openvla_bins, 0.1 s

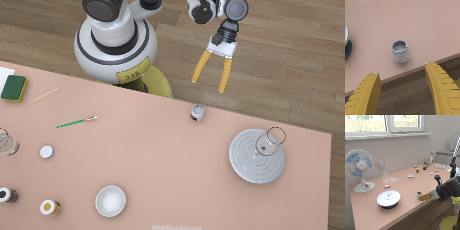R 121 -100 1007, -28 87 40, -92 -37 16, 77. Camera 971, 0 -39 -92

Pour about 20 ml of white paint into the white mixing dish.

127 130 128 128 128 128 176
